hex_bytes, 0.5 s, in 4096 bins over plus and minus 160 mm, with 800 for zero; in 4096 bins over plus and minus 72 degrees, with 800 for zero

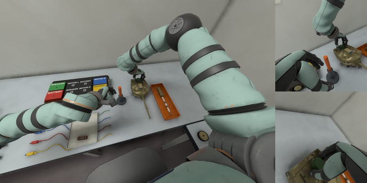R 35 460 464, 0 100 0, 90 0 44, 30, tips 14 17 105, 18 60 106, 3 59 105. L -87 372 246, 42 89 19, 27 8 -96, 47, tips 13 -10 104, 17 -69 106, 3 -69 105. Base. Head -22 43. Camera 1323, 5 79 61, 100 -6 0

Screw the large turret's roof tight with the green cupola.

80F7FE8088047FE24A8287F37D180080284E8028008498008048008028008008006AF800800800800800800800800800800800800800800
